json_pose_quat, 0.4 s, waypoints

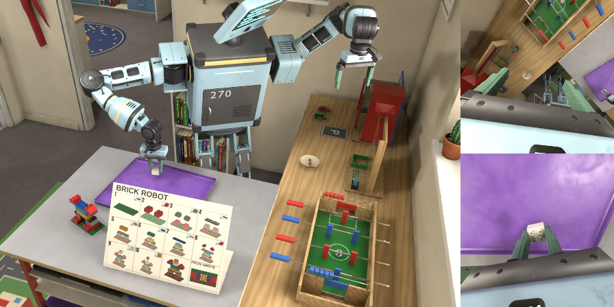R 233 -372 48, 0 0 -100, -38 -93 0, 30. L 474 354 512, 0 0 -100, 0 -100 0, 110. Base. Camera 1686 -426 1175, -78 21 -59, 24 97 3
{"right": {"position": [0.233, -0.372, 0.048], "rotation": [0.000, 0.981, -0.192, -0.002], "gripper": 0.030}, "left": {"position": [0.474, 0.354, 0.512], "rotation": [0.000, 1.000, 0.000, 0.000], "gripper": 0.110}, "base": [0.000, 0.000, 0.000]}

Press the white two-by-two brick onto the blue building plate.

{"right": {"position": [0.276, -0.427, 0.097], "rotation": [0.002, 0.912, -0.410, -0.004], "gripper": 0.000}}
